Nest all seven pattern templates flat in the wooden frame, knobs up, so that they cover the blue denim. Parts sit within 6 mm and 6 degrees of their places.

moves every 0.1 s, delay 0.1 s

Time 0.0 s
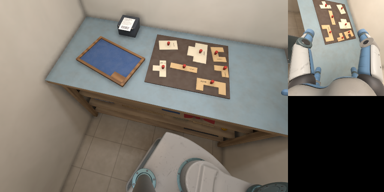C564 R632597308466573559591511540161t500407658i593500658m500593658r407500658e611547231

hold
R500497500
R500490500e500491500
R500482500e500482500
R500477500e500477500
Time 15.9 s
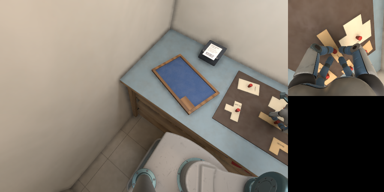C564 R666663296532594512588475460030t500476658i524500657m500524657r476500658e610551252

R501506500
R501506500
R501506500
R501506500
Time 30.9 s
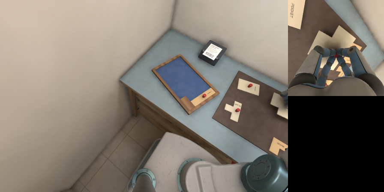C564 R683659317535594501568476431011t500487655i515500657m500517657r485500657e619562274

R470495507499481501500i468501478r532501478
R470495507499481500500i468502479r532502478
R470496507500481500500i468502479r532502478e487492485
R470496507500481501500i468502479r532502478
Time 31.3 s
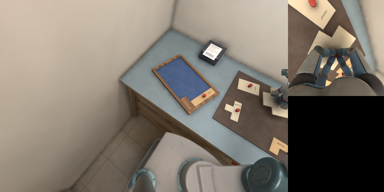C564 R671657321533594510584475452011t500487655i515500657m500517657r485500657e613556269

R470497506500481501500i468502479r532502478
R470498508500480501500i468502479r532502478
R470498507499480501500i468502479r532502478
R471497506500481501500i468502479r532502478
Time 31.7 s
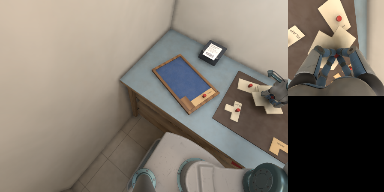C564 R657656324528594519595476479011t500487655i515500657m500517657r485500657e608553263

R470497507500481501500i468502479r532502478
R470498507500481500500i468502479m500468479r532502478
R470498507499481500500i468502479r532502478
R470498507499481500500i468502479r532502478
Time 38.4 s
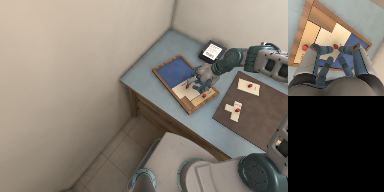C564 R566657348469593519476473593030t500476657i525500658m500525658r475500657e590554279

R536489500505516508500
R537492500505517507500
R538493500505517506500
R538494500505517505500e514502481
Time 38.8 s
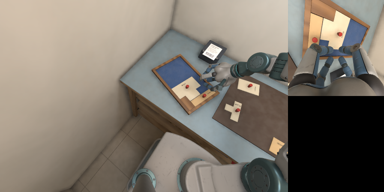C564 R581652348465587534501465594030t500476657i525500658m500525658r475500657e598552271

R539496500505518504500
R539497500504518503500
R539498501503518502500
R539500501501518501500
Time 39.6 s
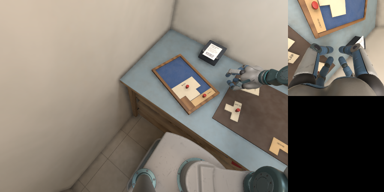C564 R615649349484582554550459577030t500476657i525500658m500525658r475500657e606552261

R539504502496518499500
R538505502494518500500
R537507502493518500500
R536509502493517500500
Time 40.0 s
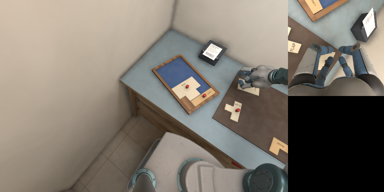C564 R632651350498586551568464564030t500476657i525500658m500525658r475500657e608553264

R533510502492515500500
R530511502492514500500
R525513502493512501500
R519516501494509501500
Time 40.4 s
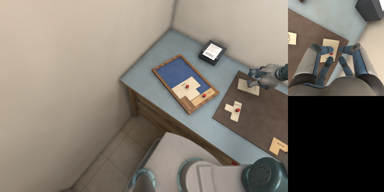C564 R646655350507591541581471550030t500476657i525500658m500525658r475500657e612557271

R514518501495506501500
R507514501497504500500
R503507500
hold
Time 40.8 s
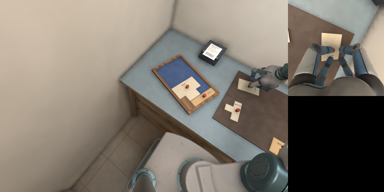C564 R652662350510594533587476543030t500476657i525500658m500525658r475500657e615561277

R500500500500500500500
hold
hold
R499510499
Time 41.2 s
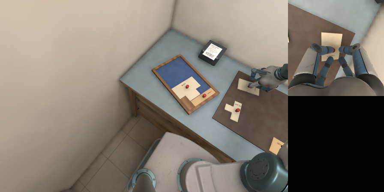C564 R653662350510594533587476543030t500476657i525500658m500525658r475500657e615561277

R499519499e504510503
R500521500
R500515500
R499508500
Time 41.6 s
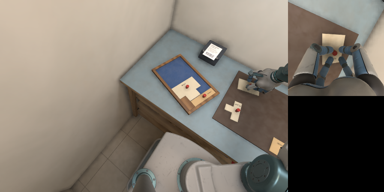C564 R653669350510594533587476543030t500476657i525500658m500525658r475500657e616565279

hold
hold
Rt500505500i495500500m500494500r505500500
hold
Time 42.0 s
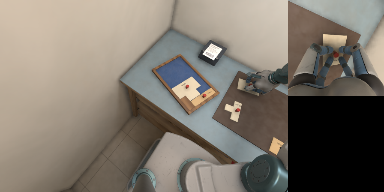C564 R652670350510594533587476543030t500476657i525500658m500525658r475500657e617565279

Rt500505500i495500500m500494500r505500500
Rt500505500i495500500m500494500r505500500
Rt500505500i495500500m500494500r505500500
Rt500505500i495500500m500494499r505500500
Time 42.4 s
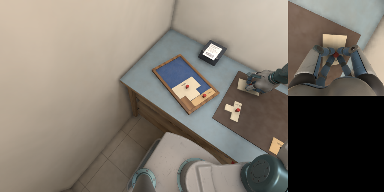C564 R652670350510594533587476543017t500482658i519500658m500518658r482500658e617565279

Rt500500499i495500500m500499499r501500500
R500501500t500508496i488500494m500486493r512500494
Rt500516491i477500486m500474485r524500486
Rt500522487i469500478m500466477r532500478
R500499500
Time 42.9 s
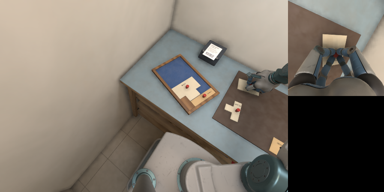C564 R652670350510594533587476543012t500485657i515500658m500516658r484500657e617565279

R500493500
R500486500
R500481500
R500480500
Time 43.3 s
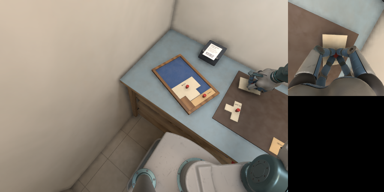C564 R652666350510594533587476543011t500485657i515500657m500515658r484500657e616564278

R500487500
hold
hold
hold
R500500500
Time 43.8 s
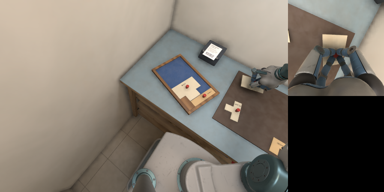C564 R652662350510594533587476543011t500485657i515500657m500515658r484500657e615561277

R493496501500498500500
R481491502499495500500
R468487504499492500500
R457488506499489500500
R452490506499487500500
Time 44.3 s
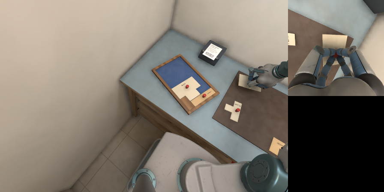C564 R643658351507594533583476551011t500485657i515500657m500515658r484500657e609557276

R449492506499487500500
R448494506499487500500
R448495507499486500500
R448496507499486501500
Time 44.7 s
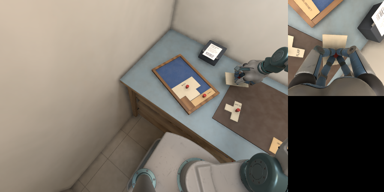C564 R624655353502594533573476564011t500485657i515500657m500515658r484500657e603554275

R448497506499486501500
R448497506499486500500e484500503
R447498507499486500500
R448499506499487500500
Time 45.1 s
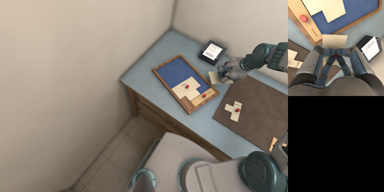C564 R601654356495595531558477578011t500485657i515500657m500515658r484500657e595552276

R448500507499487500500
R447501507499486500500t500519489m499467478
R447501506500486500500
R448503506500486500500
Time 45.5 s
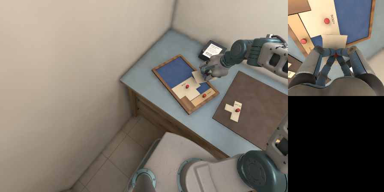C564 R579653359490595528542478588011t500485657i515500657m500515658r484500657e588552280

R449505506499487500500
R452507506499488500500
R456509506500489500500
R464512505500490500500
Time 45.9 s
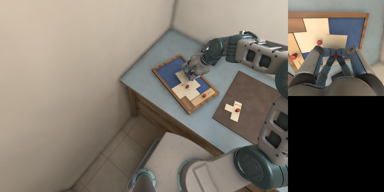C564 R555656362485596525522479595011t500485657i515500657m500515658r484500657e578554288

R473516503500492500500
R483517502
R492517501500498500500
R499513500
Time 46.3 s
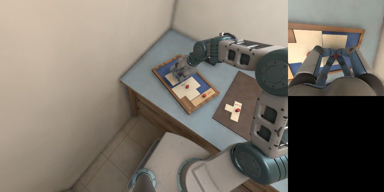C564 R545661363483596523513479597011t500485657i515500657m500515658r484500657e574556293

R501506500
hold
Ri470500479m499468478
Rm499468478
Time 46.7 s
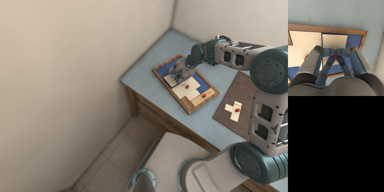C564 R545665363482596523513479597011t500485657i515500657m500515658r484500657e573558295

R501501500m499468478
R500504500m499468478
R500508500501500500500m499468478
R500507500m499468478
R500503500m499468478
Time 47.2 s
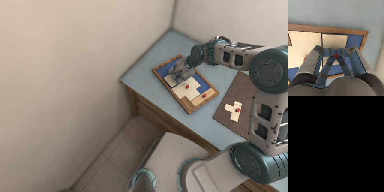C564 R545667363482596523513479597011t500485657i515500657m500515658r484500657e573558295

R500503500m499468478
R500504500m499468478
R500504500m499468478
R500503500m498468478
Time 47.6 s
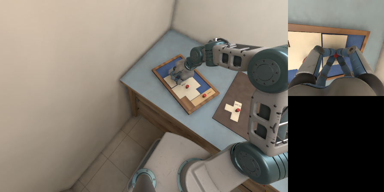C564 R545668364482596524513478597011t500485657i515500657m500515658r484500657e573559296

R500502498m498468478
R500501497m498468478
Rm498467478
Rm498467478
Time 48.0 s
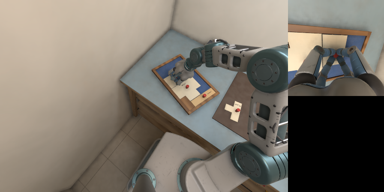C564 R545669363482596524512478597011t500485657i515500657m500515658r484500657e573559296

Rm498467478
Rm498468478
Rm498468478
Rt500510495i484500490m499482490r517500490
Rt500499500i501500500m500499500r499500500
Rt500498500i502500500m500502500r498500500
Rt500496500i504500500m500504500r496500500
Rt500493500i508500500m500509499r493500500
Rt500491500i508500500m500509499r492500500
Rt500495500i505500500m500505499r495500500
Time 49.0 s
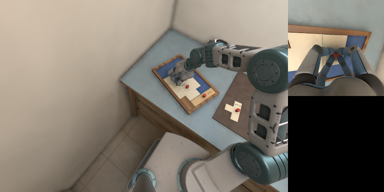C564 R545669363482596524513478597021t500480657i520500657m500520658r480500657e573559296

Rr498500500
R500494499
R500483499
R508475493502502501500
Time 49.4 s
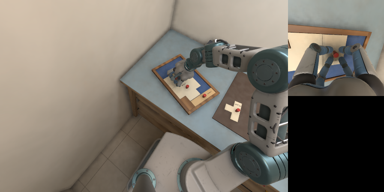C564 R545668363482596524513478597031t500475657i525500657m500525657r475500657e573559295

R520473484505505503500
R532475475507508505500
R539481469507510506500
R543486466507511505500e525487448
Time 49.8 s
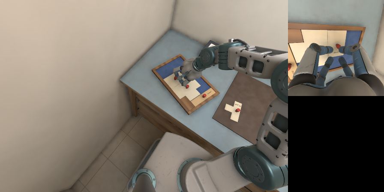C564 R552657357481593531520473594031t500475657i525500657m500525657r475500657e579552282

R544490464507511504500
R545492463506511504500
R544494465506511503500
R545495465505511502500
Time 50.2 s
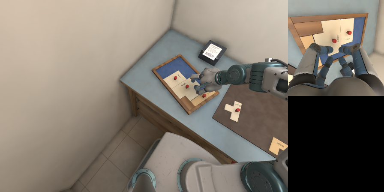C564 R570652342481588544537465586031t500475657i525500657m500525657r475500657e588547261

R545495464504511502500
R545497464504511502500
R545498465503511501500
R544499465502511501500e504501466
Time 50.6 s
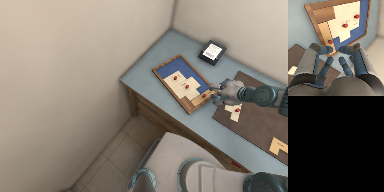C564 R590650327486584553551460576031t500475657i525500657m500525657r475500657e592544244

R544499465502511501500e503503469
R544499464501511500500e502502471
R545500465500511500500e502501476
R545501465499511500500e503501480
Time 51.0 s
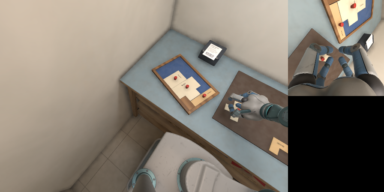C564 R611649311496582557564459564031t500475657i525500657m500525657r475500657e593544228

R545502465498511500500e504502483
R545502465498511500500
R545503466497511500500
R545504466496512501500
